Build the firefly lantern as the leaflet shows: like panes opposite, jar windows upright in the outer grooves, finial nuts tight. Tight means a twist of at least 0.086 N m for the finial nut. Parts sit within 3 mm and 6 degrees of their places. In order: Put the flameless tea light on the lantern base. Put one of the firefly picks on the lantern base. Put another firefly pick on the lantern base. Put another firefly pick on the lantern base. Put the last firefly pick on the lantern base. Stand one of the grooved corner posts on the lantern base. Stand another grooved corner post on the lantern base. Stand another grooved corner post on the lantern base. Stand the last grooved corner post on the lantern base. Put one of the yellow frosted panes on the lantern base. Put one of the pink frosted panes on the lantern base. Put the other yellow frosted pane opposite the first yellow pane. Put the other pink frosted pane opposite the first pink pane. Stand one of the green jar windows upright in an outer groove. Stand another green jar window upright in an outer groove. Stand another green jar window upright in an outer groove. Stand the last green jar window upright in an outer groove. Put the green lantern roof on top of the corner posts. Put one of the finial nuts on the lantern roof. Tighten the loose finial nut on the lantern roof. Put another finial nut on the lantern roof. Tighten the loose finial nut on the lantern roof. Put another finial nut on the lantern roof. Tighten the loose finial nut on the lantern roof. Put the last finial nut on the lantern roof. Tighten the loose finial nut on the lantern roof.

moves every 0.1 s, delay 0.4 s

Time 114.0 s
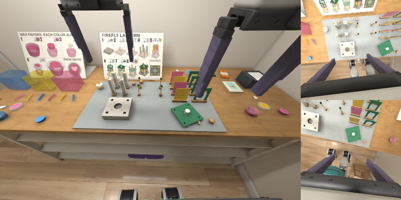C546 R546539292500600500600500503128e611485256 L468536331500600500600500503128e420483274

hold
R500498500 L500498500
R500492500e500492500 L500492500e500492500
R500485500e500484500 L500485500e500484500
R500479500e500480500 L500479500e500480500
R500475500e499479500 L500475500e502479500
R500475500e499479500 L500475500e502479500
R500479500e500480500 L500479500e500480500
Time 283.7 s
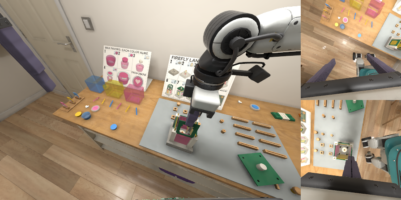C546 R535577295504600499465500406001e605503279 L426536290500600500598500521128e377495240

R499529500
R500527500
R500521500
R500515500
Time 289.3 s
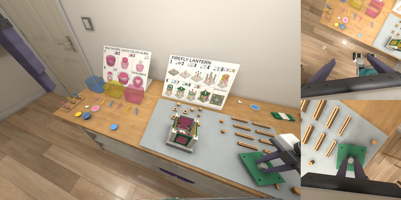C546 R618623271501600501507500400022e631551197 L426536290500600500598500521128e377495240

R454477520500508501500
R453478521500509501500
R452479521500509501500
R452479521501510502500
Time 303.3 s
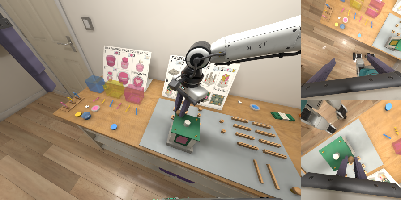C546 R534594319500600500460500591024e595499284 L426536290500600500598500521128e377495240

hold
R500501500500499500510
hold
hold
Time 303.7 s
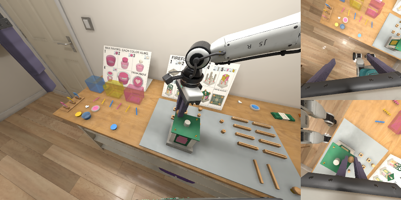C546 R534594319500600500492500600024e593497284 L426536290500600500598500521128e377495240

hold
R500500500500497500500
R500500500500487500500
R500500501500474500500
R500500501500461500500e503506502
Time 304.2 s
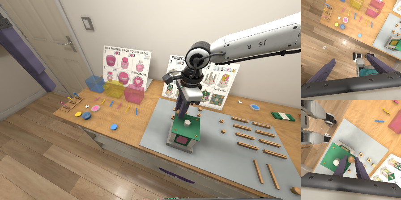C546 R534595319500600500492500600034e593497284 L426536290500600500598500521128e377495240

R500500500500452500500
R500500500500448500500
R500500500500448500500
R500500500500448500500
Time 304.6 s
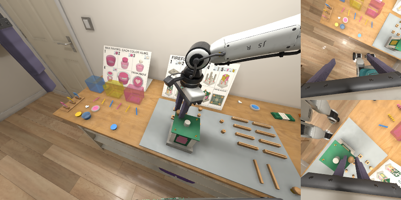C546 R534595319500600500471500596034e594498284 L426536290500600500598500521128e377495240

R499500500500448500500e503507502
R500500500500448500500
R500500500500448500500
R500500500500448500500
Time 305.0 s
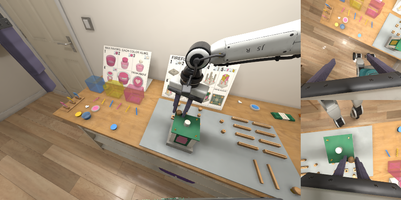C546 R534595319500600500413500549034e597503285 L426536290500600500598500521128e377495240

R500500500500448500500e502506501
R500500500500448500500
R499500500500448500500
R500500500500448500500
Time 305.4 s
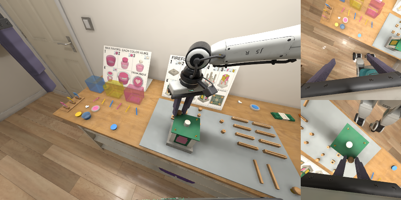C546 R534595319500600500404500471034e599507286 L426536290500600500598500521128e377495240

R500500500500447500500e502505501
R500500500500447500500
R500500500500448499500
R500501499500448499500
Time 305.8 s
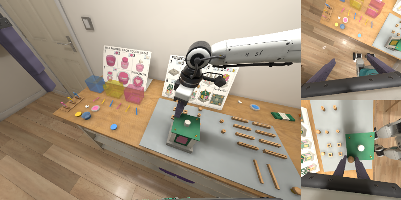C546 R534595319500600500455500411034e600510287 L426536290500600500598500521128e377495240

R500501499499448500500e501505501
R500500500499448500500
R500500500500448500500
R501500500500448500500
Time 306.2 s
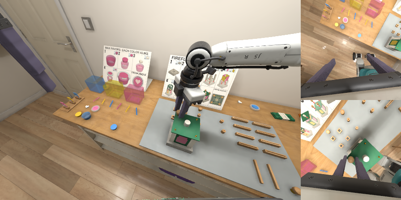C546 R534595319500600501533500406034e601513287 L426536290500600500598500521128e377495240

R501500500500449500500e501503500
R500500500500452500500
R499499500500458500500
R500500500500470499500
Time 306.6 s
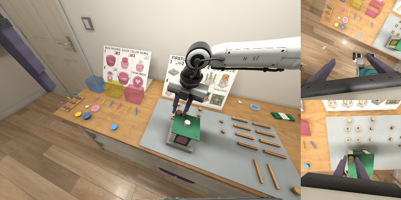C546 R534595319500600500591500459034e602516288 L426536290500600500598500521128e377495240

R501501500500481499500
R500500500500490500500
hold
hold
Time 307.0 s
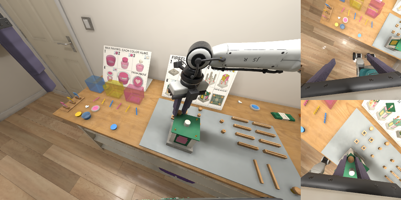C546 R534595319500600500595500530034e602518288 L426536290500600500598500521128e377495240

hold
R500500500500501500482
hold
R500500500500500500500
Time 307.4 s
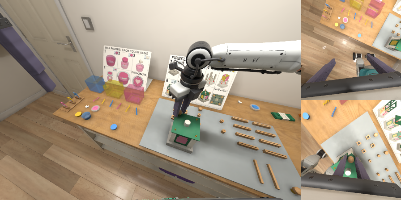C546 R534595319500600500588500547034e602519288 L426536290500600500598500521128e377495240

hold
hold
hold
R500500500500507500500
R500500500500520500500e498495500
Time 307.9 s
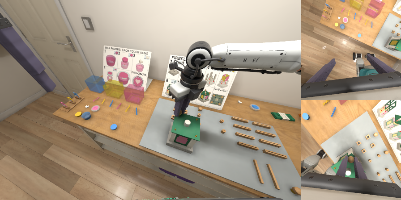C546 R534595319500600500589500546024e602519288 L426536290500600500598500521128e377495240

R500500500500534500500
R500500500500545500500
R500500500500551500500
R500500500500553500500e498493499
R500500500500553500500
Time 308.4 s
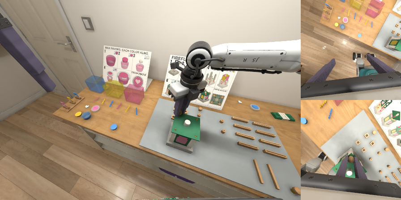C546 R534595319500600500594500533024e602518288 L426536290500600500598500521128e377495240

R500500501501553500500
R500500501501553500500e498493499
R500500500500553500500
R500500500500553500500
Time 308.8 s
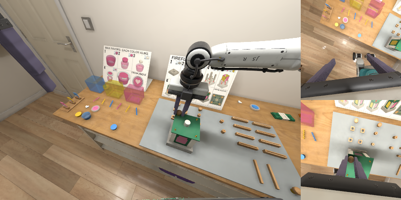C546 R534595319500600500592500460024e601516288 L426536290500600500598500521128e377495240

R500500500501553500500e497493499
R500500501501553500500
R500501501501553500500
R500501501501554500500e497491498
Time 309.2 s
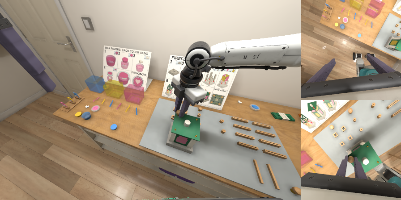C546 R534595319500600500533500406024e601513287 L426536290500600500598500521128e377495240

R500501501501554500500
R501501500501553500500
R501501500500553500500
R501501500500553500500e495489498
